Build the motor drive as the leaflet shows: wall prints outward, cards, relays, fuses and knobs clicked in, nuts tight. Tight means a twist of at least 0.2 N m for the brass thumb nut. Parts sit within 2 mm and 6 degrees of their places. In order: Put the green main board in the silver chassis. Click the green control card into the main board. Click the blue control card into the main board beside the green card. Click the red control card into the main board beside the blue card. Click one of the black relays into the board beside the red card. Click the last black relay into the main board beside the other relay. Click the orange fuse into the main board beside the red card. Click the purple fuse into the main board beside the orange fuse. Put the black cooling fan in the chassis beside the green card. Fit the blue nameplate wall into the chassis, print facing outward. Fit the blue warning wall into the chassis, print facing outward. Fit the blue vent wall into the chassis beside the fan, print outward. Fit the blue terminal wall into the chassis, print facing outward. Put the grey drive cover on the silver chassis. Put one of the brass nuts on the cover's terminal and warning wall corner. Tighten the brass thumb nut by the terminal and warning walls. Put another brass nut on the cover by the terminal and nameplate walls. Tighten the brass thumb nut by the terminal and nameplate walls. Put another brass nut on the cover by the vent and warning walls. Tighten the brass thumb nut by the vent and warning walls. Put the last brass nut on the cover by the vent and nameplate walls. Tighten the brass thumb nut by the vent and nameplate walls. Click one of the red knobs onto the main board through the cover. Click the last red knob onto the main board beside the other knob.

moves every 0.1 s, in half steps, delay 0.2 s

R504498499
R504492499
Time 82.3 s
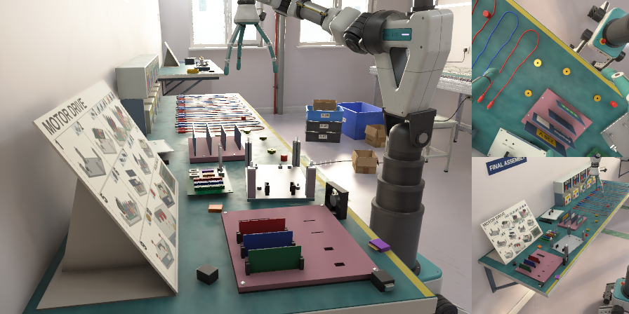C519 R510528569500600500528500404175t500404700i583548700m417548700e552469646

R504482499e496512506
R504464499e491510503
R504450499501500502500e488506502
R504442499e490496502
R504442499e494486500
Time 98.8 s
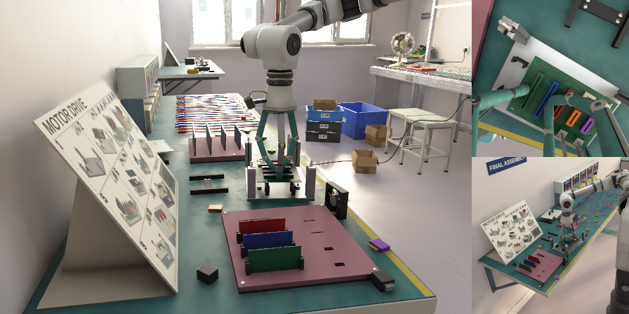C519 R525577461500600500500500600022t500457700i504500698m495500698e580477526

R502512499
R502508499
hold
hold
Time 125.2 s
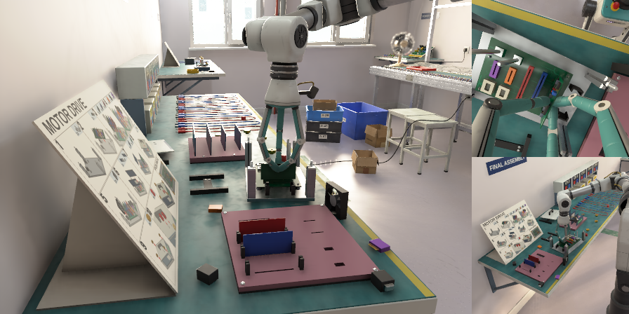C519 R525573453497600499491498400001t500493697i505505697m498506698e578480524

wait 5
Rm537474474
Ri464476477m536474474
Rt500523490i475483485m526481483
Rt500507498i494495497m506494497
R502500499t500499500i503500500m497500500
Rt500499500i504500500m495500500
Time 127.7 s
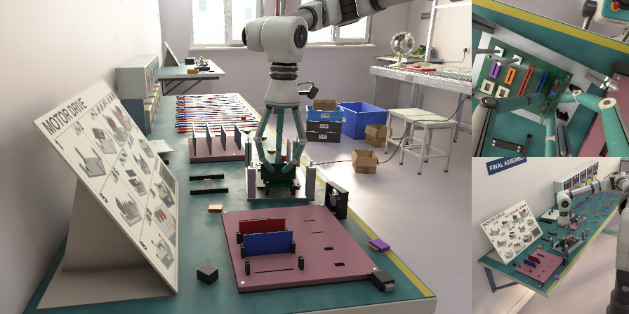C519 R525573453497600499491498400020t500484700i514508699m486509699e578480524

R501448491
R499446479500498500500t500499500
R498454465
R494466449500496500500
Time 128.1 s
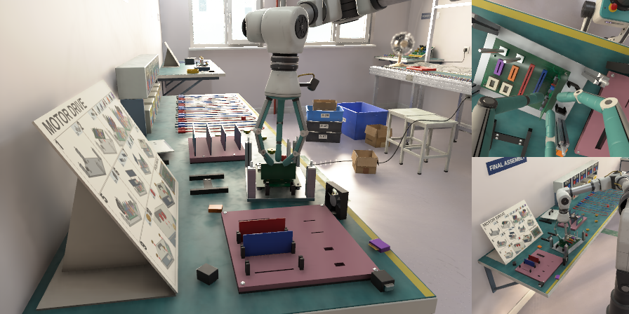C519 R525567452497600499491498400024t500482700i516509699m484510700e578479524

R493478441500494500500
R492488437500494500500
R491492429499494498500
R491494418499492498500
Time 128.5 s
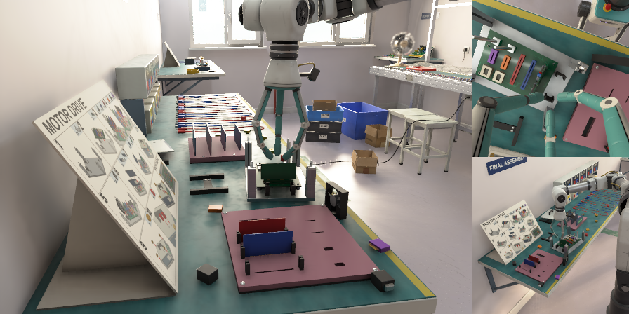C519 R524562444497600498494498400024t500482700i516509699m484510700e573479520

R486494399499490498500
R484494380500488500500e432510414
R480492365500488500500e429512398
R480492360500488500500e431510389
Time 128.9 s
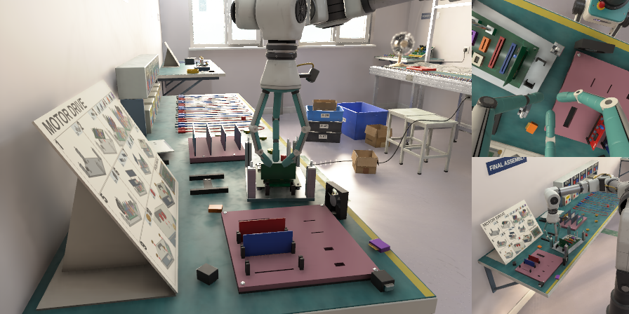C519 R521561429498600498499498400024t500482700i516509699m484510700e565482511

R483492368499488498500
R485494384498490501500
R488496404498490501500
R489498419498492501500
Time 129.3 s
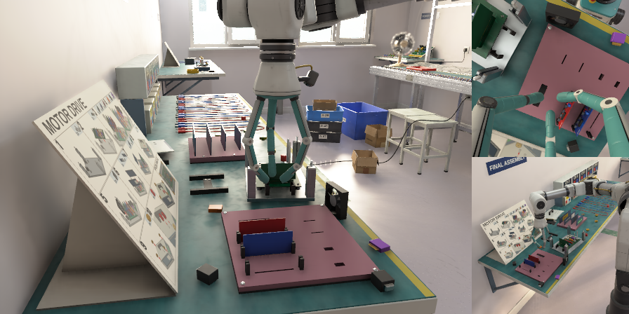C519 R517561406500600498506498400024t500482700i516509699m484510700e552484492

R490502427500492500500
R491508429500494500500
R492518433500494500500
R492528439
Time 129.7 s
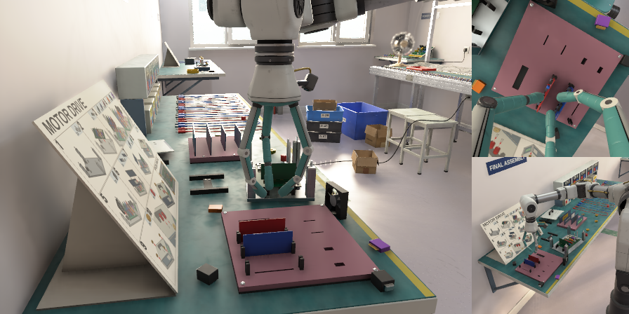C519 R515561391500600498511498401024t500482700i516509699m484510700e547485478

R497536458498496501500
R500536477
R501524491
hold
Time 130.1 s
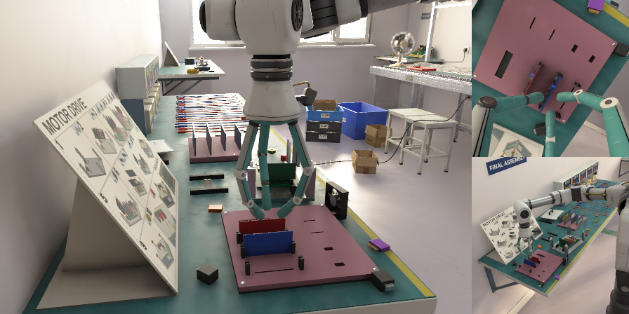C519 R514566382500600497514497401024t500482700i516509699m484510700e545488467

hold
hold
hold
R504514499
R504530499500498500500
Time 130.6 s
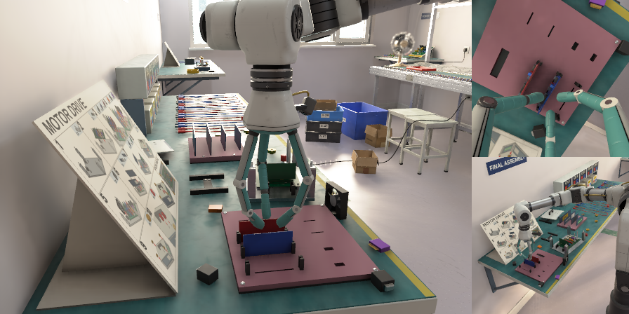C519 R513568381500600497514497401024t500482700i516509699m484510700e545489467

R504542499
R502538499
R502524499
R504512499
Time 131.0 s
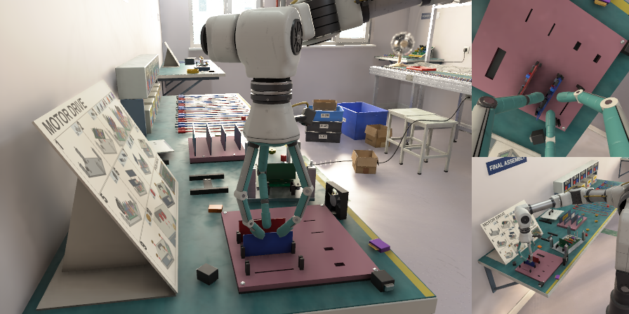C519 R514574381500600497515497401024t500482700i516509699m484510700e545491466

hold
hold
hold
R501496502t500503500i498499500m502498500
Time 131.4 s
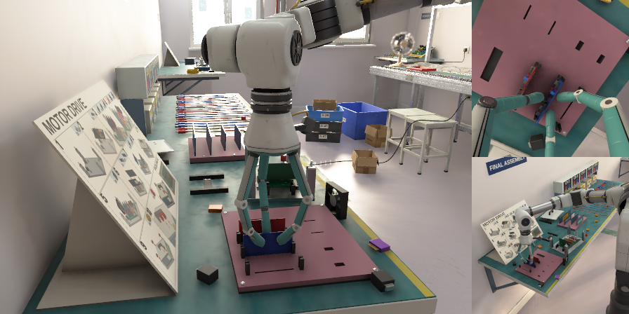C519 R514576381500600497515497401024t500482700i516509699m484510700e546493466

R501496504t500505500i496498500m504497500
Rt500505500
Rt500505500i496497500m504498500
Rt500505500i496497500m504498500
Rt500505500m505498500
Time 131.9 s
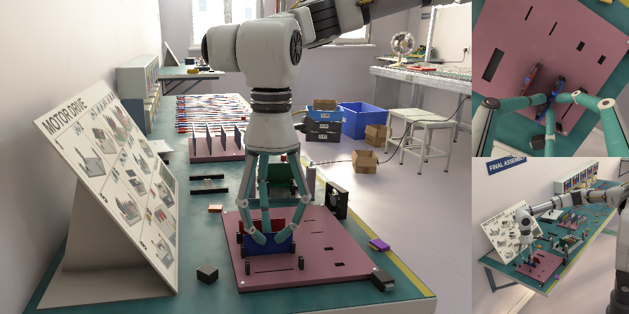C519 R514576382500600497515497401015t500487700i512508699m487507700e546493467

Rt500501500i496497500m505497500
Ri495497500m500499500
hold
Ri494496499m499500499
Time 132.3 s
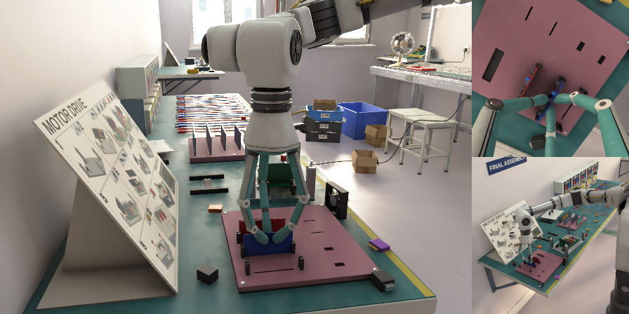C519 R514576382500600497515497401009t500489700i510506700m491506700e546493467

Ri494496499
R502496499t500513495i485490493m515491494
R502482499t500524490i472482484m529483486
R502464499t500533484i463477475m537478478
R502442499i465477477m533479480
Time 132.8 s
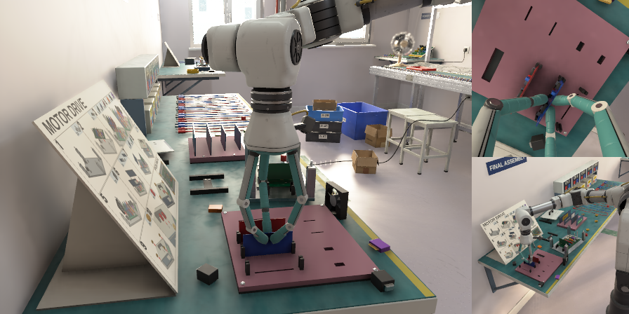C519 R514576382500600497515497401005t500489700i505505700m492505699e546493466

R505430502m533478480
R506430515t500529487i466476478m534478480
R507442531502502499500i467476478m534478479
R510456545
